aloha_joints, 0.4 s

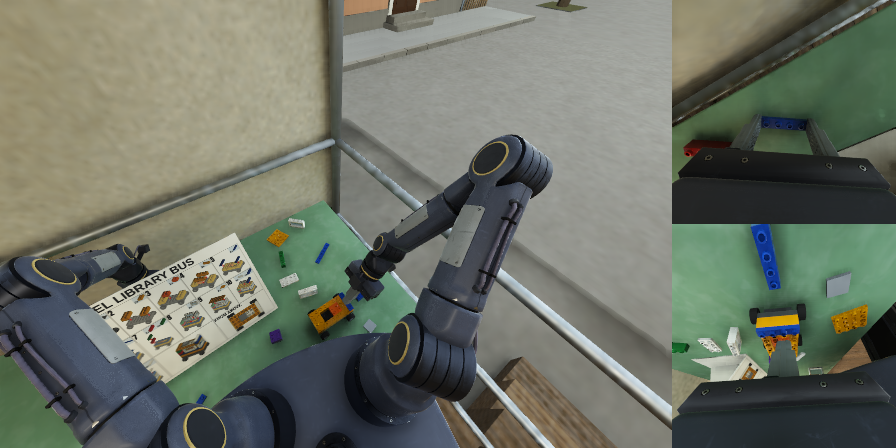R joints 34 41 15 130 0 22 56, 286 -150 87, -14 56 -82, -97 -24 0, 0. L joints 24 62 -7 64 -16 46 -34, 552 432 15, 0 0 -100, -31 -95 0, 63. Torso joints 537. Base. Camera 45 -25 804, 58 -21 -79, -34 -94 0
[0.420, 1.084, -0.116, 1.112, -0.286, 0.811, -0.596, 0.57, 0.594, 0.715, 0.269, 2.271, 0.008, 0.391, 0.976, 0.00, 0.537, 0.000, 0.000, 0.000]

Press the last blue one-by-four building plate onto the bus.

[0.332, 0.839, -0.117, 1.238, -0.286, 0.944, -0.572, 0.48, 0.594, 0.715, 0.269, 2.271, 0.008, 0.391, 0.976, 0.00, 0.537, 0.000, 0.000, 0.000]
